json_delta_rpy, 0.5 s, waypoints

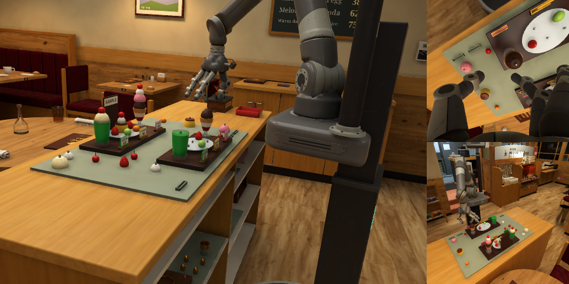R 519 -202 197, 1 0 -100, 33 95 0, 57, tips 0 -41 176, 30 120 161, 0 39 178, -30 118 163. Base. Camera -162 1117 444, 43 -86 -29, -88 -47 7

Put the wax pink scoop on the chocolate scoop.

{"arm": {"position": {"x": 7.5, "y": -121.3, "z": -38.8}, "rotation": {"roll": -0.1, "pitch": 0.5, "yaw": -0.6}, "grip": 0.38, "thumb": {"thumb_x": 0.0, "thumb_y": -0.1, "thumb_z": 0.1}, "index": {"index_x": 0.0, "index_y": 4.5, "index_z": -4.3}, "middle": {"middle_x": 0.0, "middle_y": 1.0, "middle_z": -0.1}, "ring": {"ring_x": 0.0, "ring_y": 7.2, "ring_z": -5.8}}}
